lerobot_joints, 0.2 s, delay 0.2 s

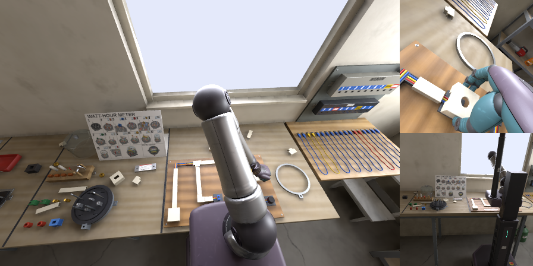R joints -20 52 -38 135 62 -9 23, 318 -186 909, 0 0 -100, 1 -100 0, 51, tips 15 14 124, 24 79 125, 6 80 125, -10 42 56, -22 41 51. Torso joints 792. Base. Head -4 51. Camera 18 149 1672, 63 -4 -77, -7 -100 0
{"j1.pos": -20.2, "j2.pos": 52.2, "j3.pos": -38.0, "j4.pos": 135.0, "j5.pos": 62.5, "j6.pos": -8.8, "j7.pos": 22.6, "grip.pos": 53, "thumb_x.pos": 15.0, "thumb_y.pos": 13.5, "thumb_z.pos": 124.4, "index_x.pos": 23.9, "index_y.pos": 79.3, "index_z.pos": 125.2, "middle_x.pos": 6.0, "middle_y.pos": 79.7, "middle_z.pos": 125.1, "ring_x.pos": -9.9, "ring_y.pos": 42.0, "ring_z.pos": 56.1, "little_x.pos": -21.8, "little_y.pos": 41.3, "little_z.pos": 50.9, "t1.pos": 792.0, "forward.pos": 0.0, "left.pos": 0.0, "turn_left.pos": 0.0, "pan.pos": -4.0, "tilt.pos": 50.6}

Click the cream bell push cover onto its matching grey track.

{"j1.pos": -17.8, "j2.pos": 54.0, "j3.pos": -35.4, "j4.pos": 133.7, "j5.pos": 62.3, "j6.pos": -9.7, "j7.pos": 24.1, "grip.pos": 37, "thumb_x.pos": 16.1, "thumb_y.pos": 36.3, "thumb_z.pos": 120.4, "index_x.pos": 22.8, "index_y.pos": 66.8, "index_z.pos": 123.4, "middle_x.pos": 6.3, "middle_y.pos": 68.2, "middle_z.pos": 122.1, "ring_x.pos": -10.0, "ring_y.pos": 42.2, "ring_z.pos": 56.0, "little_x.pos": -21.4, "little_y.pos": 41.3, "little_z.pos": 50.8, "t1.pos": 792.1, "forward.pos": 0.0, "left.pos": 0.0, "turn_left.pos": 0.0, "pan.pos": -4.0, "tilt.pos": 50.6}
